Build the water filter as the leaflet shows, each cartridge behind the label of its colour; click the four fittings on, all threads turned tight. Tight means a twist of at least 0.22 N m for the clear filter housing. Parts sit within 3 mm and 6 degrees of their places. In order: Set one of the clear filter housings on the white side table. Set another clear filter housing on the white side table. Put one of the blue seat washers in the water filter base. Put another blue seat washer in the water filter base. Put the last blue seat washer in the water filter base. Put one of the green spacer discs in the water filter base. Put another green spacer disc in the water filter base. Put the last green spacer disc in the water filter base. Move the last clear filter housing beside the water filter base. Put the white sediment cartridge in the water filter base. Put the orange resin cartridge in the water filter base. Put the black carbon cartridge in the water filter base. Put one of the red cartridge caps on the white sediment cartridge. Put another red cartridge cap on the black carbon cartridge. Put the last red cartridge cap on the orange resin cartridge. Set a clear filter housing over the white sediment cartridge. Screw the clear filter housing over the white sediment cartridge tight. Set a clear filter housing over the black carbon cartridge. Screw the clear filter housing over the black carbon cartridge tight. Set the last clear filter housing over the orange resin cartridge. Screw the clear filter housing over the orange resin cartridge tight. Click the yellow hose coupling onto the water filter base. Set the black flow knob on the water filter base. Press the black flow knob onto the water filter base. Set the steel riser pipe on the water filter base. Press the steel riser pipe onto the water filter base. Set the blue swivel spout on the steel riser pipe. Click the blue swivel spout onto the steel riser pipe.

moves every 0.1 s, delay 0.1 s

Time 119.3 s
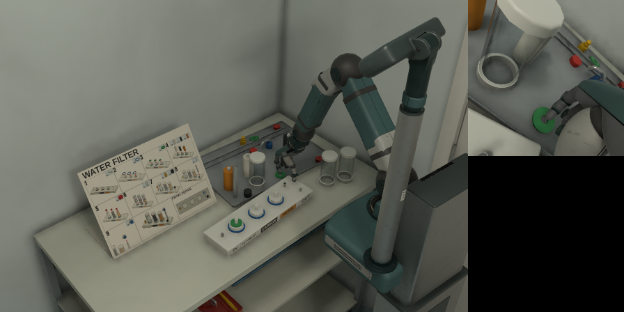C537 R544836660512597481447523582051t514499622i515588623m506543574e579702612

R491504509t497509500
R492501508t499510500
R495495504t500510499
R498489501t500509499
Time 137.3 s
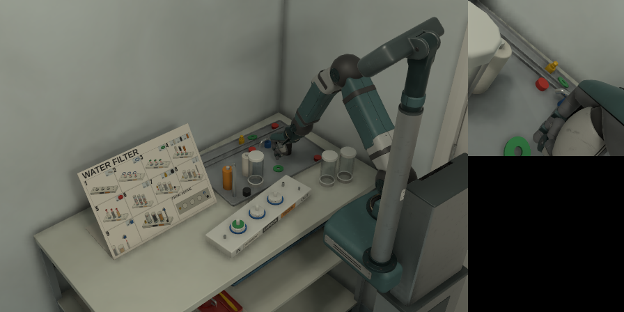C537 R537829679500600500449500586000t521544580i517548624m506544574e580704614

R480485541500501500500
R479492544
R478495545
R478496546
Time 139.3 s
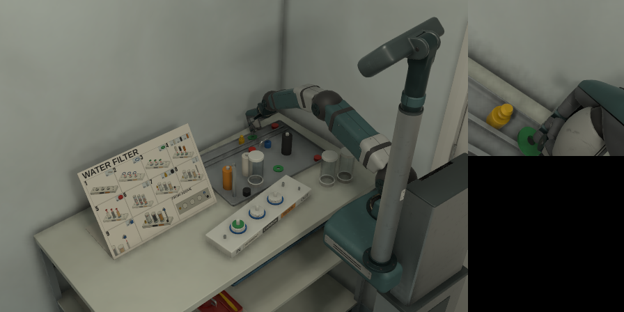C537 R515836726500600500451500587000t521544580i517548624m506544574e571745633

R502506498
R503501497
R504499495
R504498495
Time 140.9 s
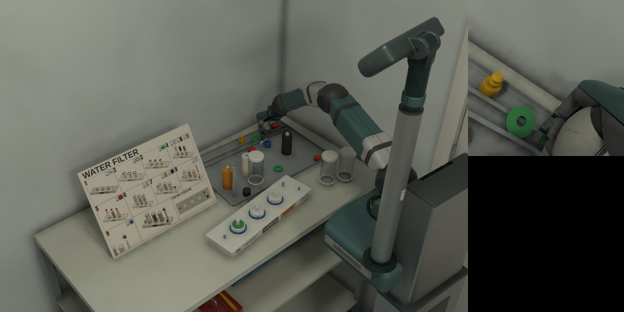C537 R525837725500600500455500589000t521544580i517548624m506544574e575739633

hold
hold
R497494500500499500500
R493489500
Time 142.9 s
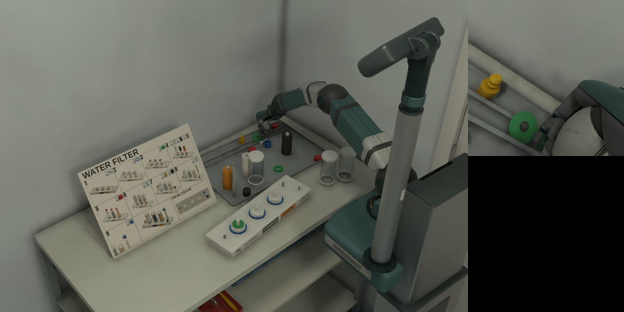C537 R525837726500600500455500590000t521544580i517548624m506544574e575739634

R517500512500503500500
R516500512500503500500
R515500511500503500500
R514499510
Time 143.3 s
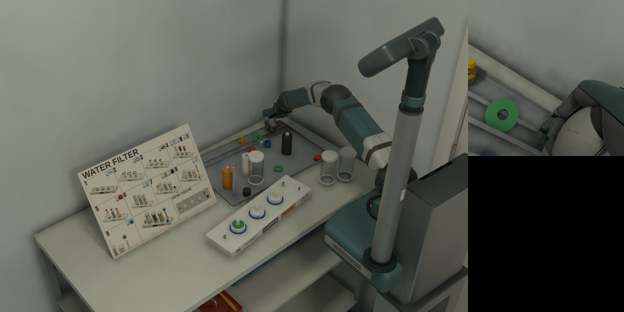C537 R532837731500600500459500591000t521544580i517548624m506544574e578741635

R511499508500502500500
R508500506
hold
R502500502
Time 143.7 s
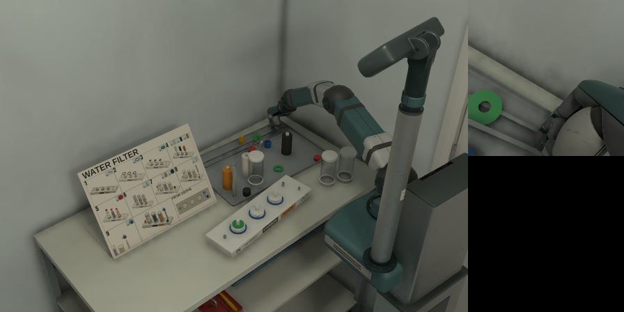C537 R536837734500600500462500592000t521544580i517548624m506544574e581742637

hold
hold
R495497498500499500500
R489494495500498500500
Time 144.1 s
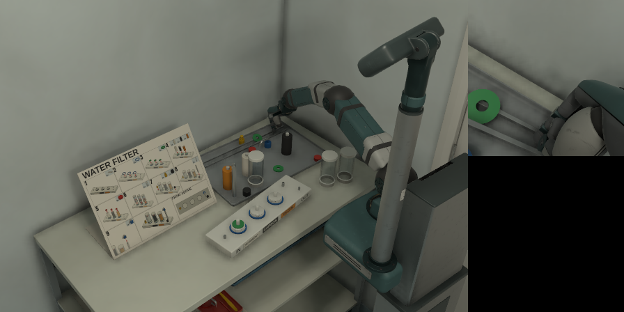C537 R536837734500600500462500592000t521544580i517548624m506544574e581743637

R481493491500497500500
R475495488500496500500
R473497487500495500500
R475499488500496500500
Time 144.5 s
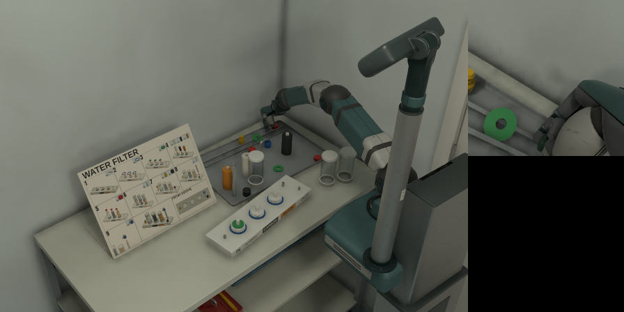C537 R528835730500600500457500590000t521544580i517548624m506544574e578741635

R481500491500497500500
R488501494500498500500
R493504498
R495506502
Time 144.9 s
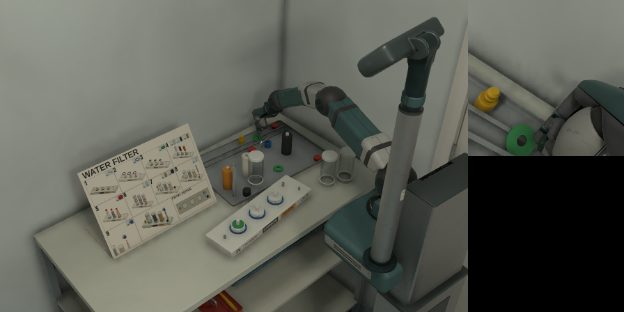C537 R521835727500600500453500588000t521544580i517548624m506544574e574741634

R497507503
R498504503
R499502501
R500501500
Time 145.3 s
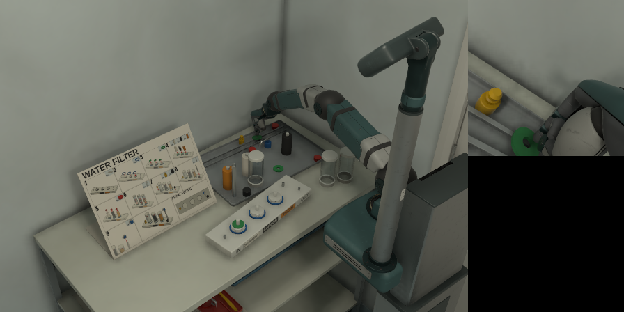C537 R520837728500600500453500588000t521544580i517548624m506544574e574745634

R502500498
R504500496
R504500495
R504500494
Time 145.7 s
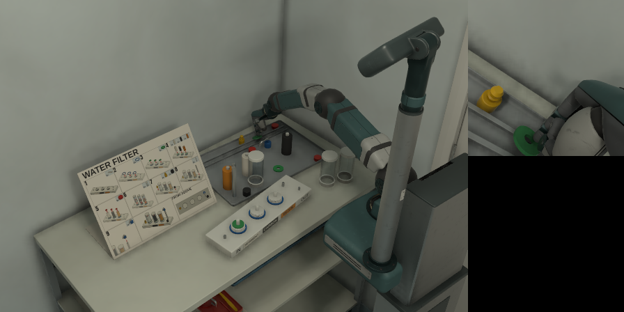C537 R520837727500600500453500588000t521544580i517549625m506544574e574744634

R503501496
Ri500497499
Ri500498499
hold
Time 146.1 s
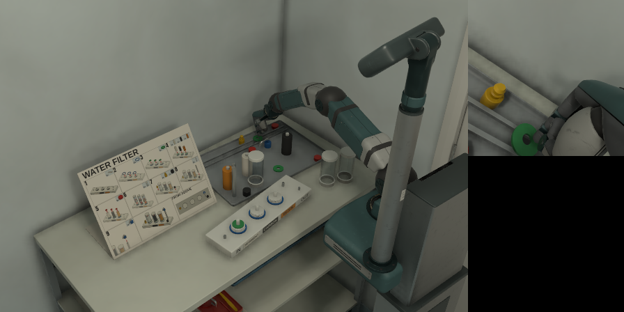C537 R521837726500600500453500589000t521544580i517547624m506544574e574741633

Ri500499500
Ri500501501
hold
hold
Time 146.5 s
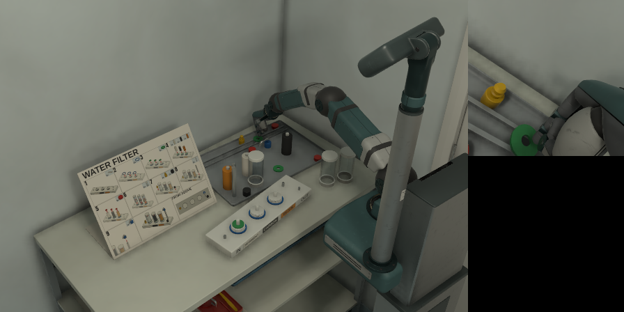C537 R521837726500600500453500589000t521544580i518546624m506544574e574741633

hold
R503501500
R507501500500501500500i499502501
R511501502500502500500
R514501506500502500500i499503501
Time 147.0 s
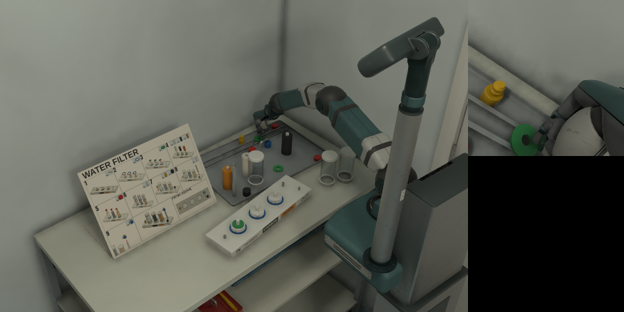C537 R523837726500600500454500589000t521544580i518546624m506544574e575741634

R515501509500503500500i499503501
R517501511500503500500
R518502512500503500500i499503501
R517500513500503500500i500501500
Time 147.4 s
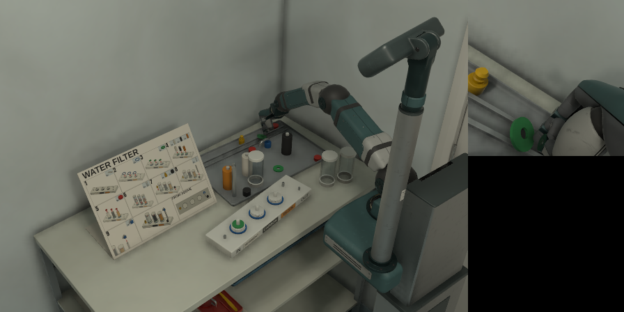C537 R529837729500600500457500590000t521544580i517548625m506544574e577741635

R517499513500503500500i500499500
R518499513500503500500
R517500512500503500500
R514500511
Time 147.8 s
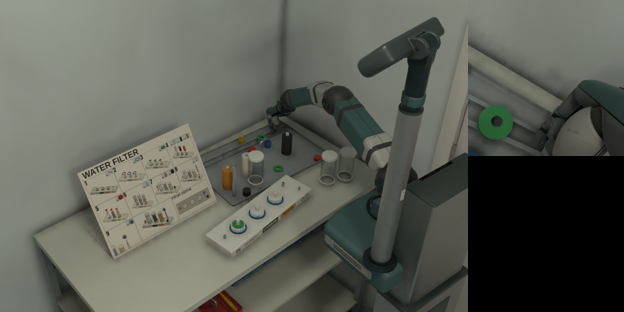C537 R536837734500600500462500592000t521544580i517549625m506544574e580743637

R511500508500502500500
R507500505
R504500502
hold
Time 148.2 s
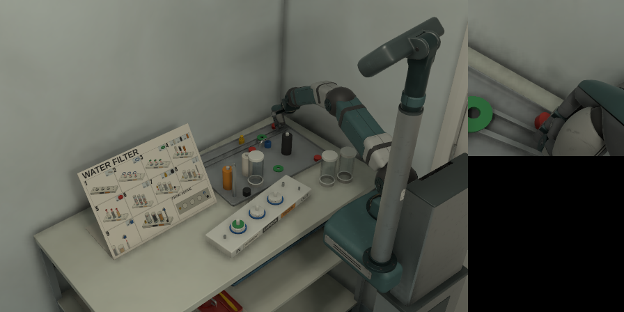C537 R540837737500600500464500593000t521544580i517548625m506544574e583745638

hold
hold
R494497495500499500500
R488494489500498500500
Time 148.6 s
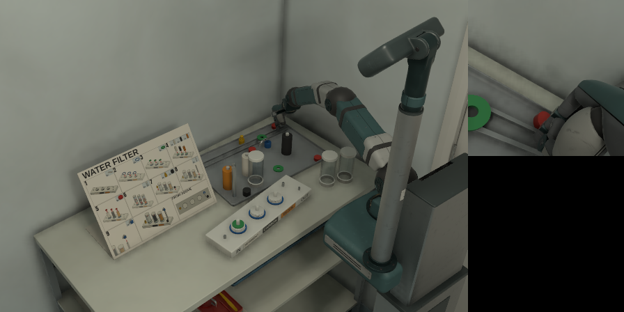C537 R541837737500600500464500593000t521544580i517548625m506544574e583745638

R480494483500496500500
R475496480500495500500
R473499478500495500500
R474500479500495500500
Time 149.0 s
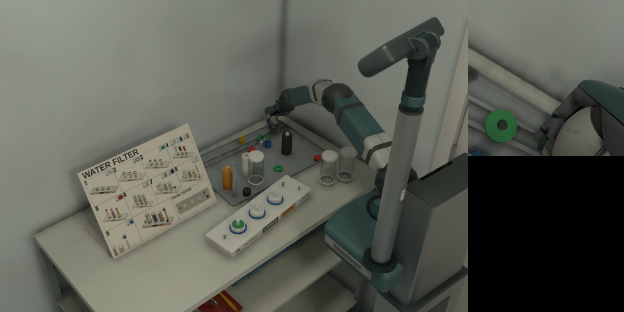C537 R532835730500600500459500591000t521544580i517548625m506544574e579740636

R480501484
R487503490500498500500
R494506495500499500500
R498507498
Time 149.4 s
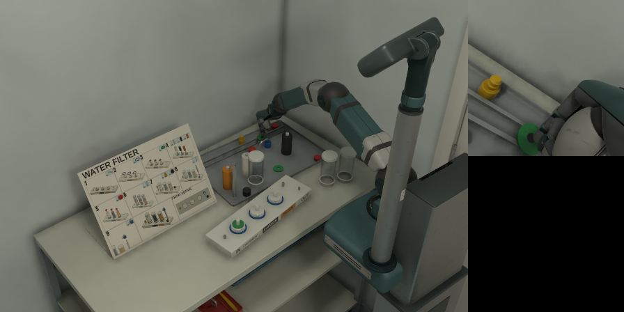C537 R525836724500600500455500589000t521544580i517548625m506544574e576737633

R500505500
R502502502
R506500505500501500500
R510500508500502500500
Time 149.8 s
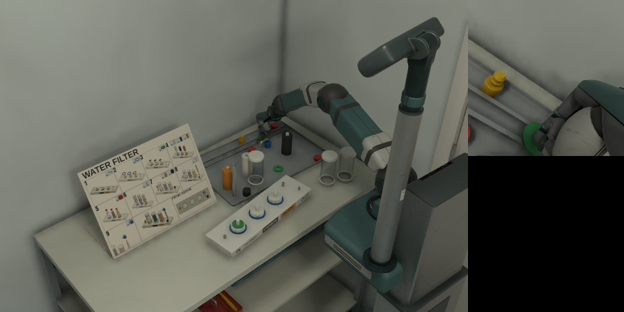C537 R525838725500600500455500589000t521544580i517548625m506544574e575739633

R513500510500503500500
R516500511500503500500
R518500510500503500500
R518499509500503500500
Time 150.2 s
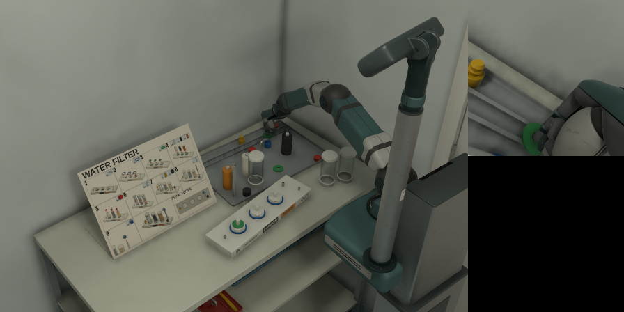C537 R531838729500600500458500591000t521544580i517548625m506544574e578740635

R518499507500503500500
R516499504500502500500
R514500502500502500500
R512500501500502500500
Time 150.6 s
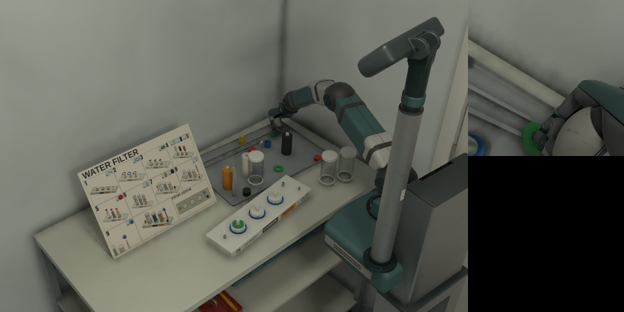C537 R538837731500600500462500592000t521544580i517548625m506544574e581739636

R510500500
R507501499500501500500
R506502499i500499500
R506503499
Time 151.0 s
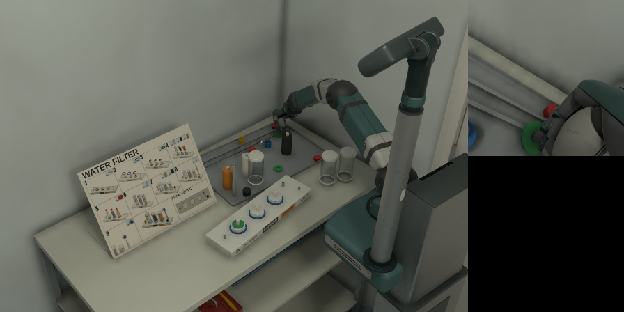C537 R542838731500600500464500593000t521544580i517548625m506544574e583737636

R506502499500501500500
R506502498
R507502497i500501500
R509502494500501500500
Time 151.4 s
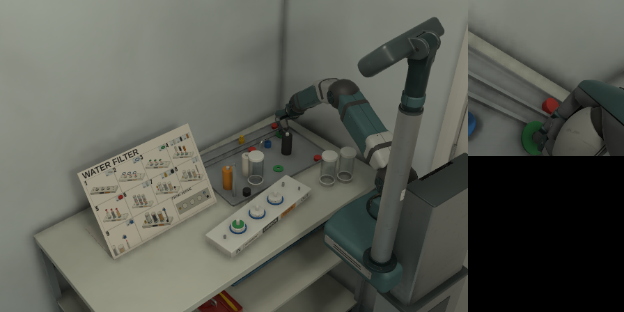C537 R544839730500600500465500594000t521544580i517547624m506544574e584737636

R511501492i500502501
R512501491500501500500i500502501
R513501490500501500500
R513500489500501500500
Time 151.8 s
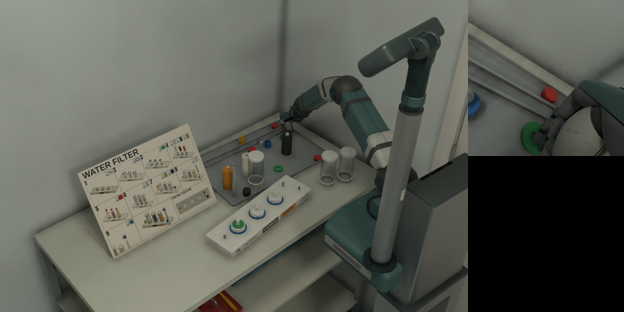C537 R549839727500600501466499594000t521544580i518547624m506544574e585733636

R513500489499501500500i499501500
R511500490499501500500
R508500493500501500500
R505499496
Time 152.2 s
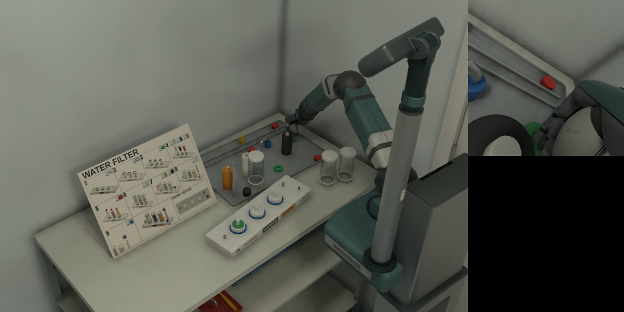C537 R553839723500600500468500595000t521544580i517548624m506544574e587728634

R502495498i500499500
R500490500
R499484500i500499500
R500482500
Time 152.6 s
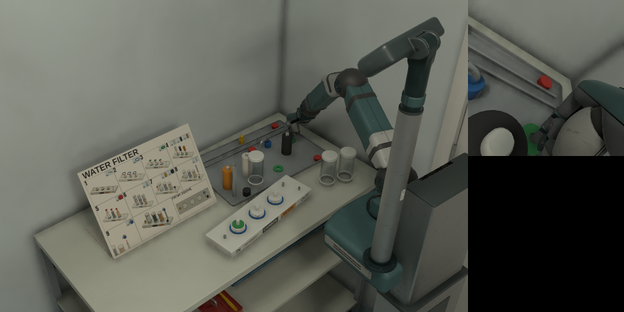C537 R554836722500600501468499595000t521544580i517548624m506544574e588725634

R500487500
hold
hold
hold
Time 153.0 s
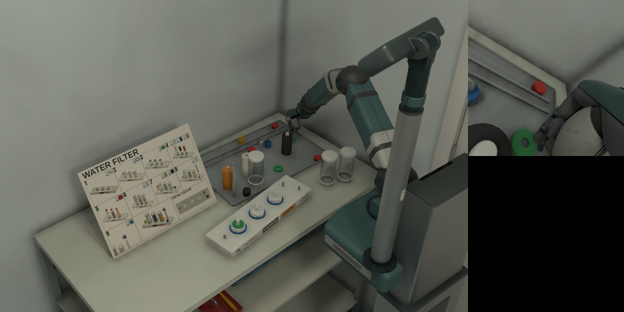C537 R554832722500600500468500595000t521544580i517547624m506544574e588722632

Ri500501500
Rt500500508i499509503
Rt498492529i497528504
Rt496468543i497547502
Rt495449535i499550498
Rt496453516i500537495
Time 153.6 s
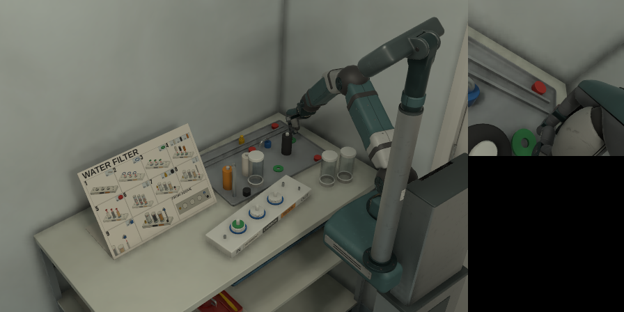C537 R554832722500600500468500595003t519537608i515569629m506544574e588722632

Rt499470500
Rt499487497
Rt500494499
Rt500502501i500497501
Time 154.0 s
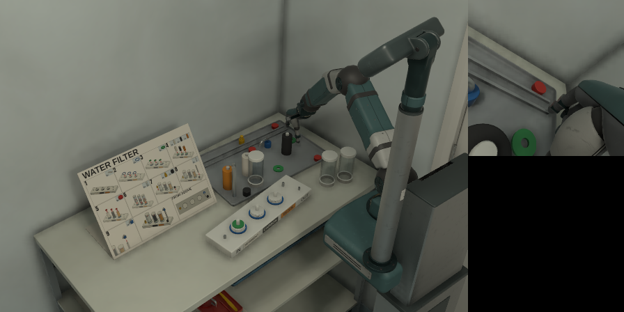C537 R554832722500600500468500595068t515490623i515604624m506544574e588722632

R499501500t500515500i500487501
R499502501t500516499
R499502501t500513497i500489497
Rt500509492i500490489
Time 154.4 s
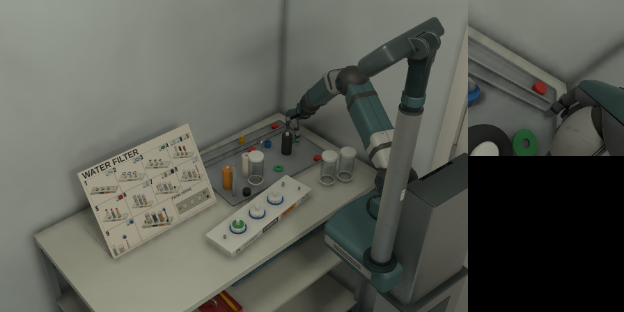C537 R554832722500600500468500595052t515501624i515592626m506544574e588723632

Rt500510486i500489484
Rt501508496i500497500m500500499
Rt500500498i500501498m500499500
Rt500501496i501499496m500500501
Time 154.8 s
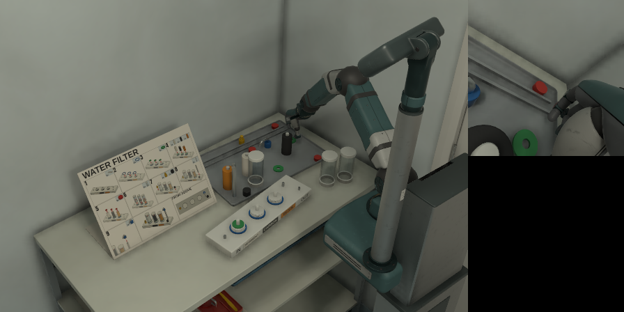C537 R554833722500600500468500595034t516513613i515580614m506544574e588723632

R500500500t500503495i501496495m500500499
Rt499505496i500496499m500500497
R500501500t499499501i499501500m500500499
R500507500t500499498i500500496m500500501
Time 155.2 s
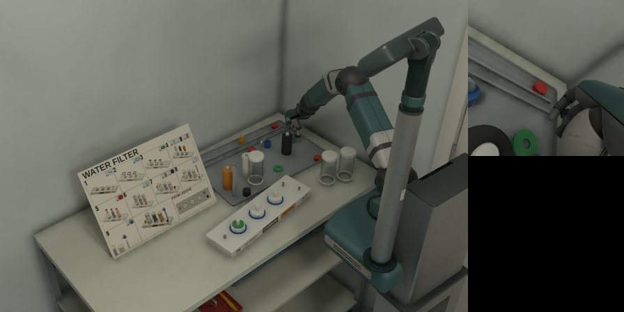C537 R554833722500600500468500595030t516515610i516579613m506543573e588723632

R499514500t500498501i500501500
R499518500t500503499i500498500m500500498
R500518500t500500501i500500499m500500501
R500517500t500502500i500497498m500500499
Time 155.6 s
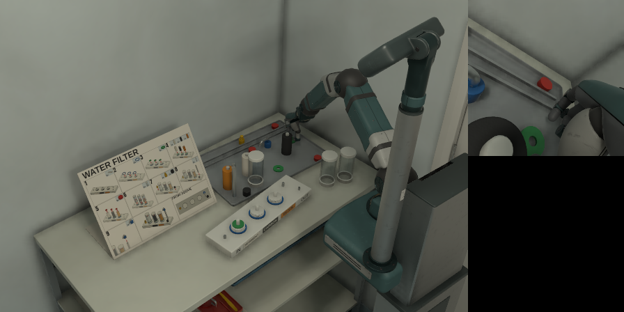C537 R553838722500600500468500595031t515515610i515579612m506543573e588726634

R500516500t500502499m500500497
R500510500t500502499m500500497
R501505500m500500497
Ri500499499m500500497
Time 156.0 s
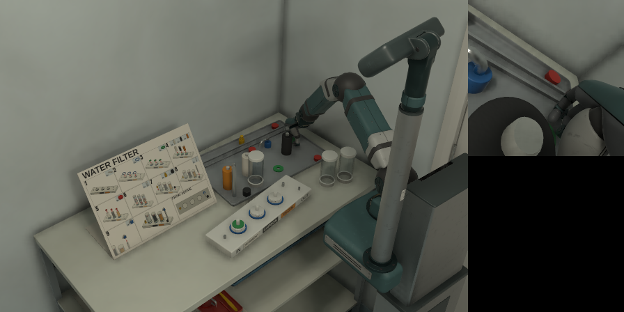C537 R553843722500600501468499595028t515516609i516577610m506543571e587730635

R500504500499500500500t500502500
Ri500499499m500500497
Rm500500497
Rt501503498i500498498m500501498
Rt501503498i500497498
